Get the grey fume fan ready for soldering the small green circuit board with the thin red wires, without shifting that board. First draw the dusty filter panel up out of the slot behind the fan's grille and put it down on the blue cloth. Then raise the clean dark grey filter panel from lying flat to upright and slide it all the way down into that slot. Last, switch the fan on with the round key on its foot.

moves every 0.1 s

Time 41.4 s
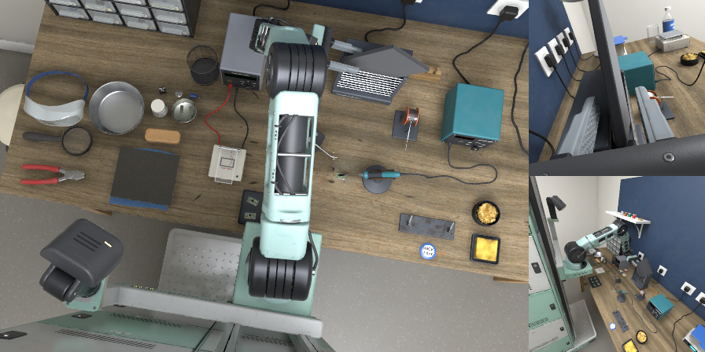C580 R557808376597515480480500402040e512731339

R504478498503500511500
R510473497504500514500
R515471496504500517500
R518470496504500518500e526459467
R519469496504500519500e527462465
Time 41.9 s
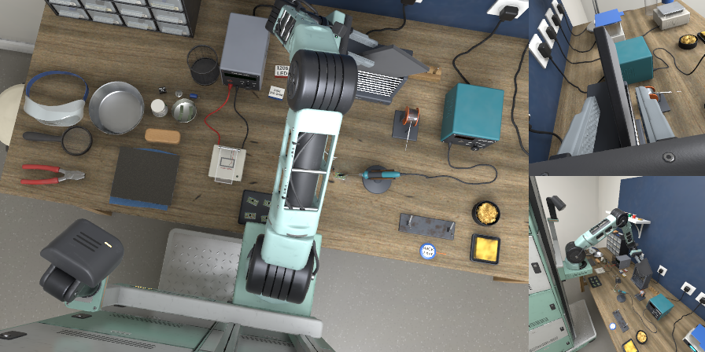C580 R564795375589542482480500402040e521712327

R519470495504500518500
R518470495505501518500
R517475495504501517500
R516481496504500515500
R512490496503500511500
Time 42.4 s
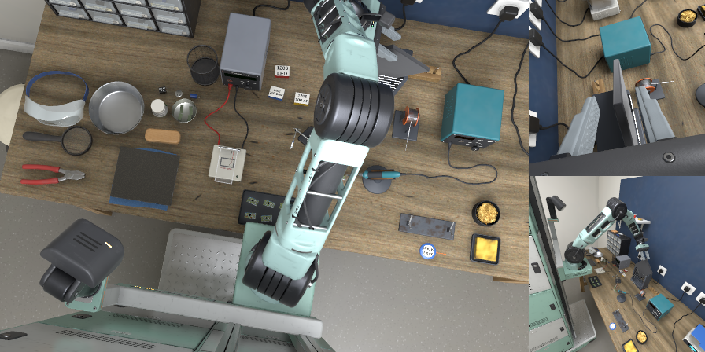C580 R573783373572568485480500402040e531698311

R508496497502500507500
hold
hold
hold
R501500498500500500495
R502501498500500500490
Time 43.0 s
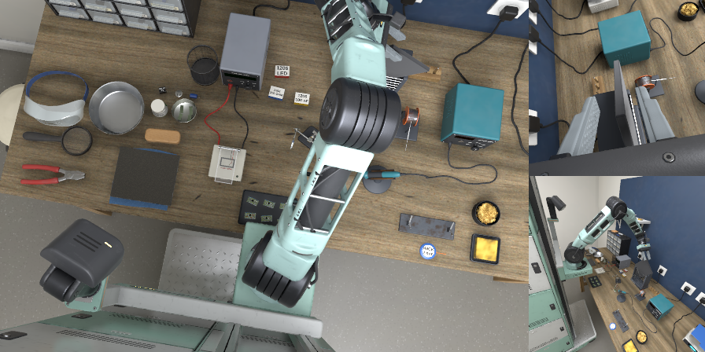C580 R575783373569571486480500402040e533696308

R503501497
R502501498499500499500
R501500498
hold
hold
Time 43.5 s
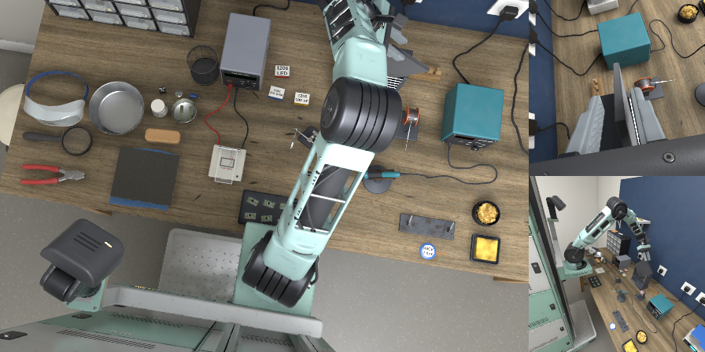C580 R576783372570570485480499402030e533697309

R499499499500500500470
hold
hold
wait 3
R499495498500500499500
R498491498500500498500
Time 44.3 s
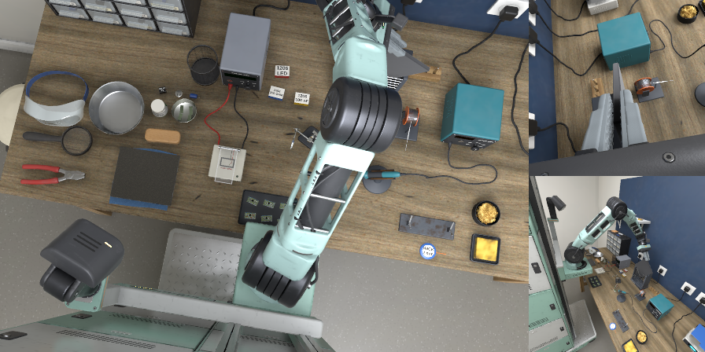C580 R576783372570570485480499402009e533697308

R497486499499500496500
R497483500499500493500
R495485500498500491500
R492489501498500490500e492502506
R490492501497500488500e492505510
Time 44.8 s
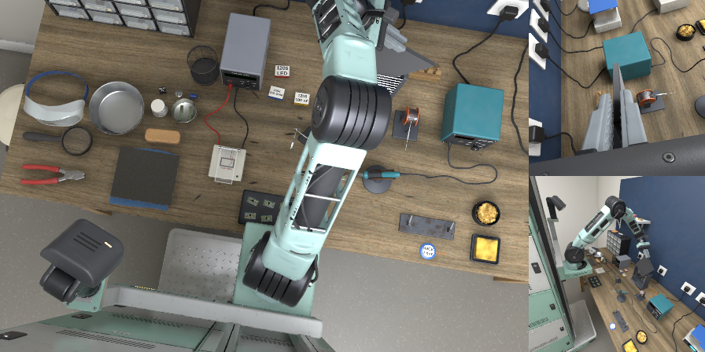C580 R574777373578561484480500402009e529696309

R489494501497500488500
R488495501497500488500
R487496501498500487500
R486496502498500487500
R486497502497500488500
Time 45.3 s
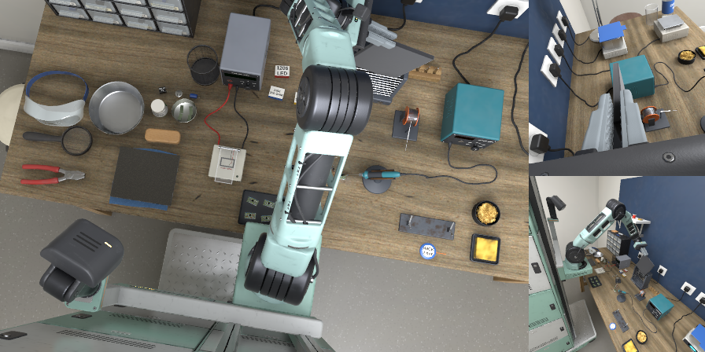C580 R568775374589541482480500402009e523700316

R486497502497500488500
R486497502497500488500
R488498501498500490500
R492498500499500494500
hold
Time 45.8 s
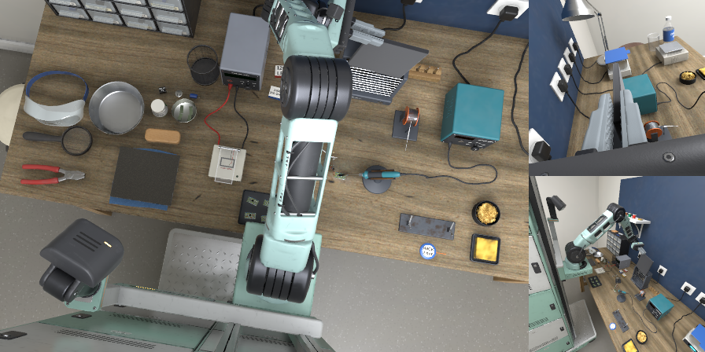C580 R562774375595524481480500402009e517705322

R498498499500500499500
hold
R499499499
hold
hold
R499500499500500499500
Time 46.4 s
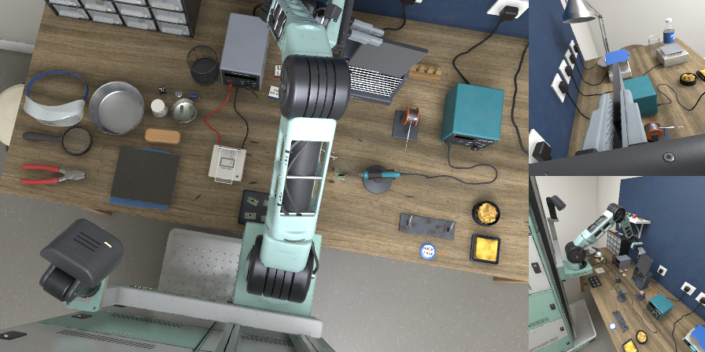C580 R562774375595523481480500402009e517705322

R499501499
R498502500499500498500
R497502500499500497500
R495503500499499497500
R495503499500499497500
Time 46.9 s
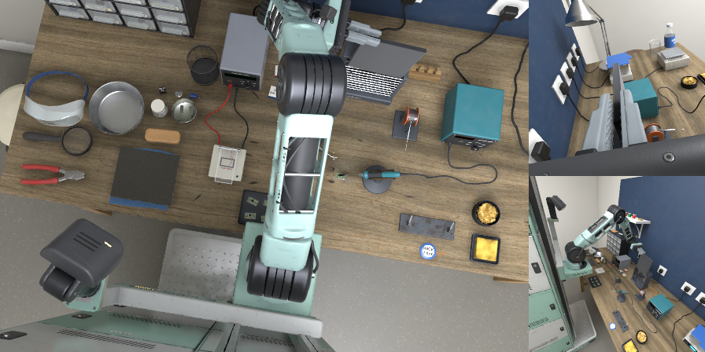C580 R561776376596519481481499402009e516707324

R495503499500500497500
R495503500500500497500
R495504500499500497500
R496506500
R496509499500500498500
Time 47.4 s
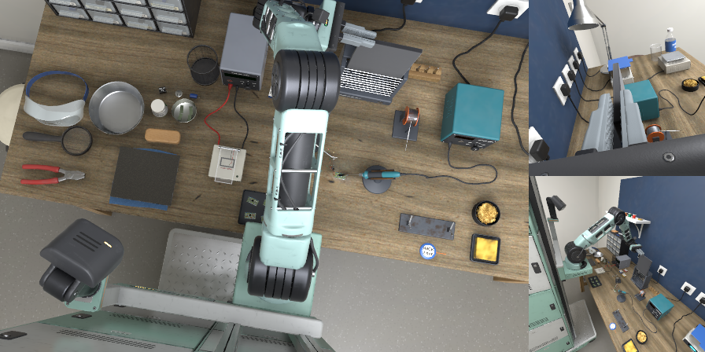C580 R559778376597515481481500402009e514710327

R496511499500500498500e501510507
R496512499499500498500
R497514499
R497518499500500499500
R498523499e490516511
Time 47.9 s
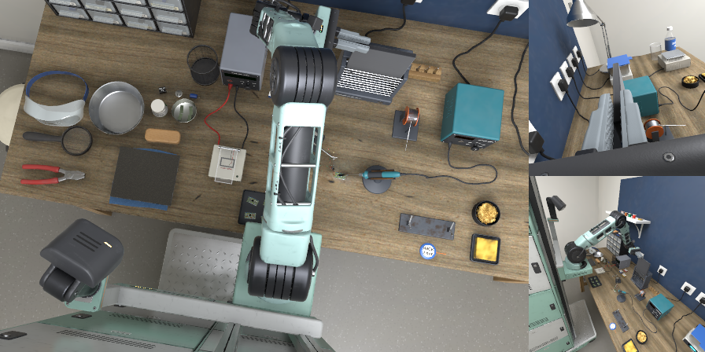C580 R558787376597512481480500402009e513716331

R499528499e489518512
R499531499
R500532499
R499532499
R499530499
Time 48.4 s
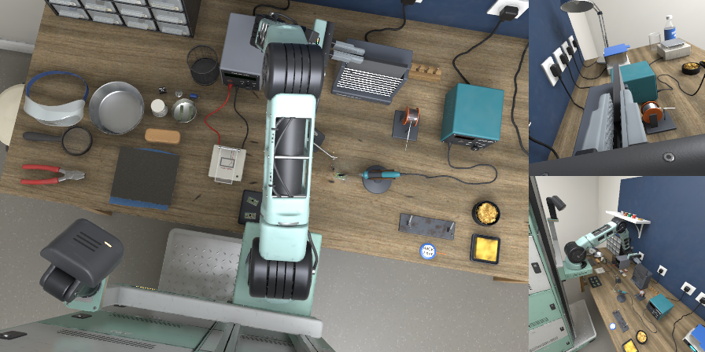C580 R558803376597512481480500402009e510726337

R499523499
R500516499
R500509499
R499505499
R499503499
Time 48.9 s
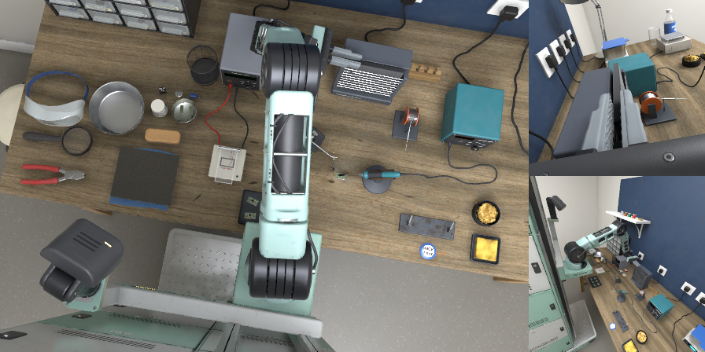C580 R558810376597512481481500402009e509733340

hold
hold
hold
R499498499500500499525
hold
hold
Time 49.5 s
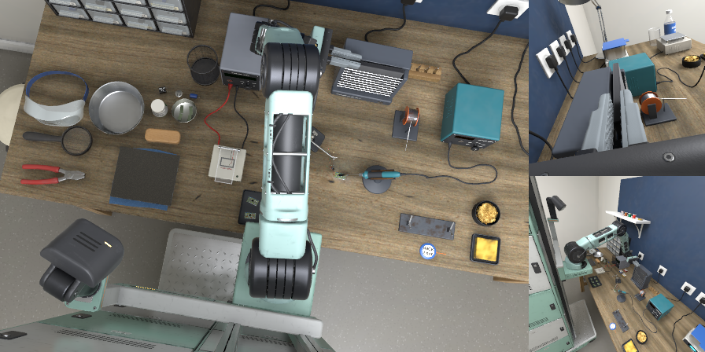C580 R558810376597511481481500402013e509733340

hold
hold
hold
hold
hold
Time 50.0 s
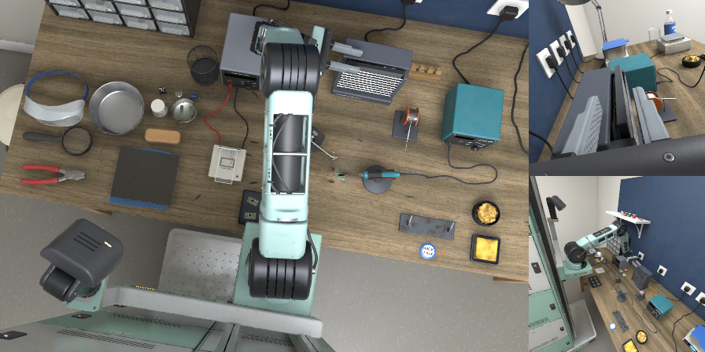C580 R558810376597511481481500402034e509733340

hold
R500496499e505498499
R500493498500500501497
R499490495500498503500
R497488492499496506500
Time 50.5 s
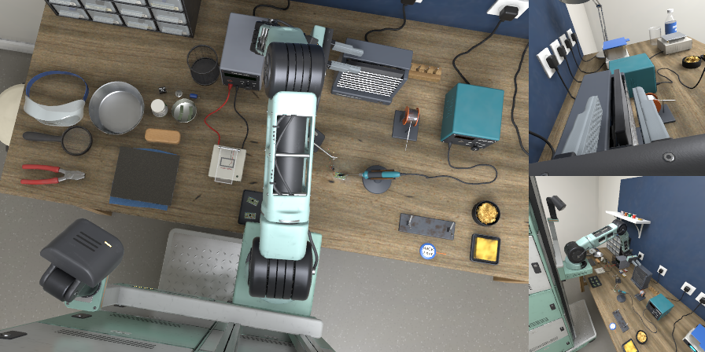C580 R557808375597514483483499402031e511730339

R495490485497493510500
R494495479496490514491
R495501474496487518500
R496506472495485521494
R501510471494484522500
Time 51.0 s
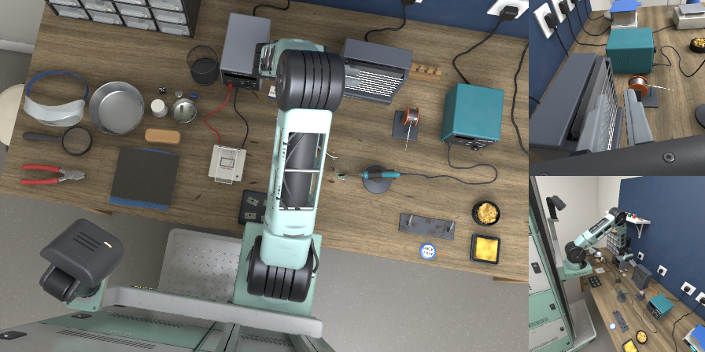C580 R556808364591541501506489401016e516711327

R507512473494484523493
R515514474495485523500e532470462
R521516476495485522500e535475462
R524518477495483522500
R524518479495482521491
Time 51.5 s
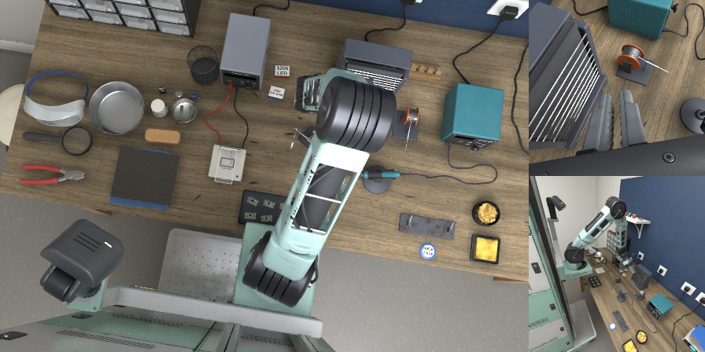C580 R565816352565573518540487409000e531696308

R522520485496481517500
R520524491497479513500
R516528499500476509500
R514530505502474507500
R512531509503474505500e562531481
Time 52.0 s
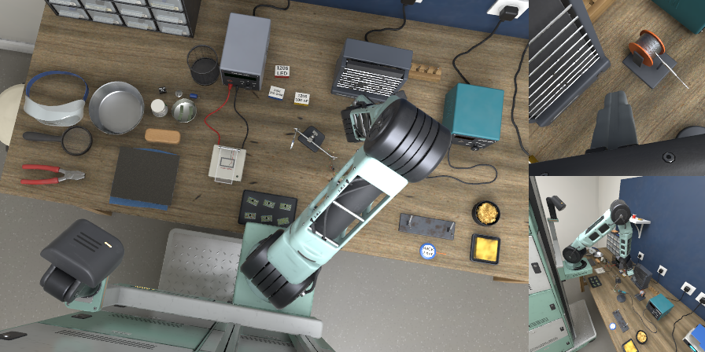C580 R575830350539584537574495433000e552699299

R511531510503475503500e566539474
R510531510503479502500e562544473
R508531511503483502500e552545477
R505530512502490501500e540544485
R503530511501495501500e532544491
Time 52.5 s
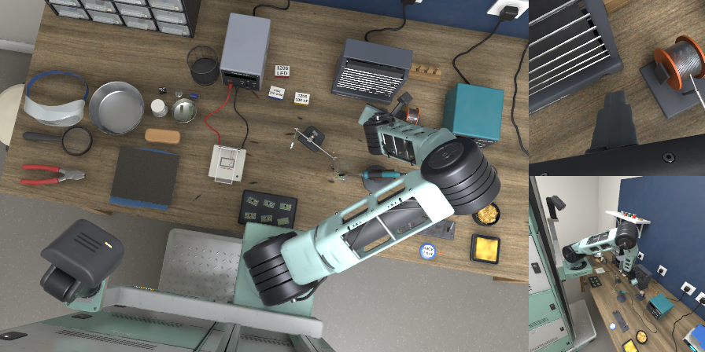C580 R579847356523584549591500458000e580721289

R501526509501498500500e523538495
R501522507e518533496
R500516505e512525497
R500509503e508516497
hold
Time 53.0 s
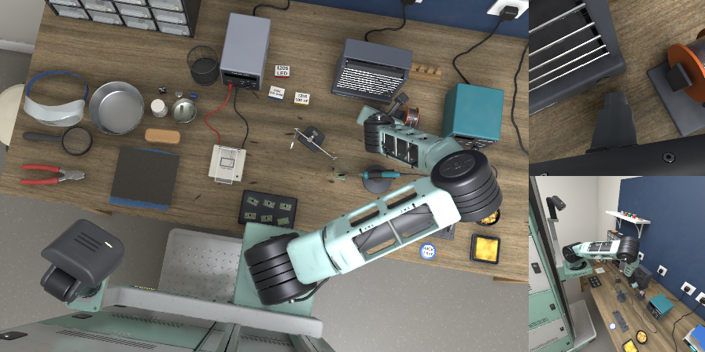C580 R580856359522584550591500459000e588736288

R499500500
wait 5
R499499500
hold
hold
R498498500
hold
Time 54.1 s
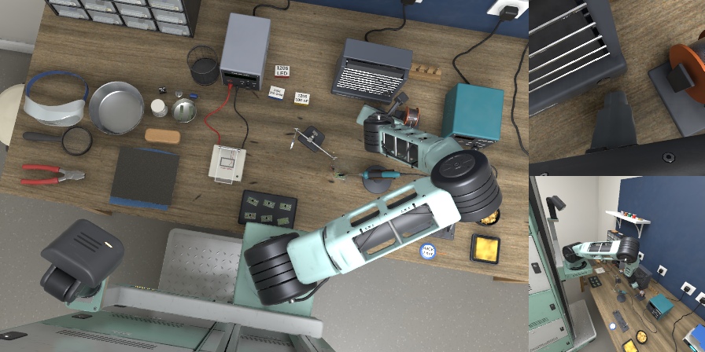C580 R580856359522584550591500459000e588736288

hold
R500501503
R501503506
R501503507
R501501506
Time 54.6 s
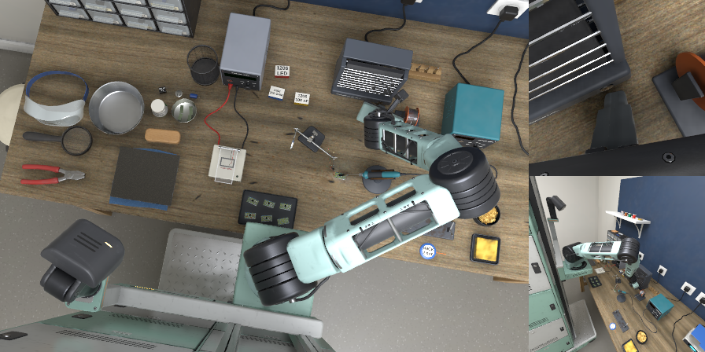C580 R581858362522584550591500459000e588737289

R501500505
R500499504
R500499504
R500499504
R499499501
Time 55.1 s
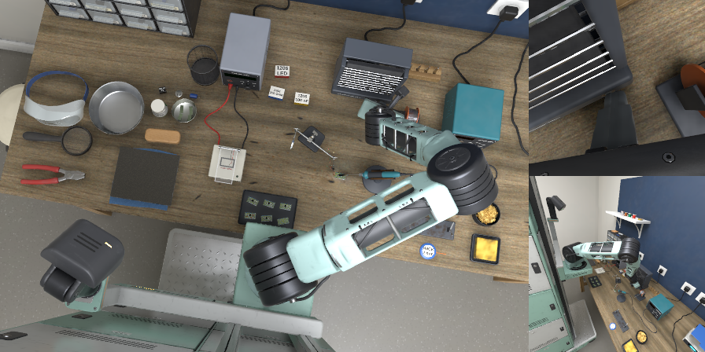C580 R581858364522584550591500459000e587738291

R498499498
R498499495
R498498493
R497497490
R496496489
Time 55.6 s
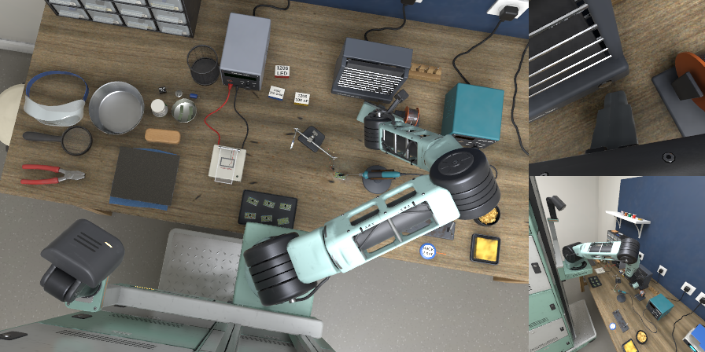C580 R580857360522584550591500459000e588738289

hold
R499498497
hold
hold
hold
